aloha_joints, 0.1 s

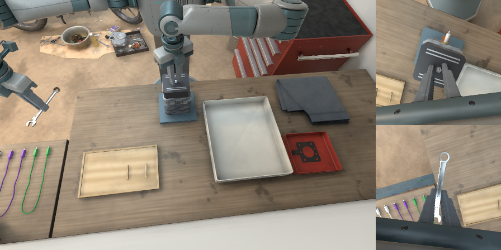R joints 106 68 -88 94 -83 106 -128, 558 -511 227, 0 0 -100, 42 91 0, 13. L joints 106 15 -86 109 -73 92 -58, 480 -21 216, 0 0 -100, -45 89 0, 18. Torso joints 670. Base. Camera 973 -44 813, -43 7 -90, 12 99 2
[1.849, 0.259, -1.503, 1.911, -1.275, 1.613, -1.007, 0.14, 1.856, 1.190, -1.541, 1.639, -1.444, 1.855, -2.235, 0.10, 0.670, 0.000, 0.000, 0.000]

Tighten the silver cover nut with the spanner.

[1.900, 0.267, -1.564, 1.914, -1.243, 1.547, -0.373, 0.14, 1.856, 1.189, -1.541, 1.639, -1.444, 1.855, -2.235, 0.00, 0.670, 0.000, 0.000, 0.000]
